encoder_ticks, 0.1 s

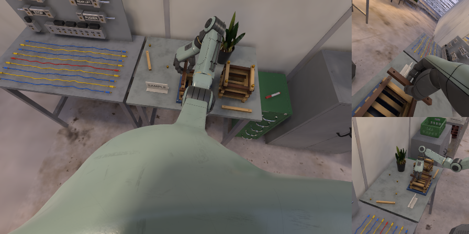R joints 26 47 57 35 -109 -90, 683 -179 198, -3 -5 -100, 26 96 -5, 12, tips 21 43 148, 28 76 148, 5 74 147, -14 48 80. Torso joints 779. Base. Camera 91 -12 878, 43 -8 -90, -19 -98 0
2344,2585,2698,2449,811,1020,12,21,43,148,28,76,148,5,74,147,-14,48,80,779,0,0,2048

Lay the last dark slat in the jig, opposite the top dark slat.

2346,2587,2681,2452,819,1006,0,22,60,142,28,68,146,5,67,143,-14,48,80,779,0,0,2048
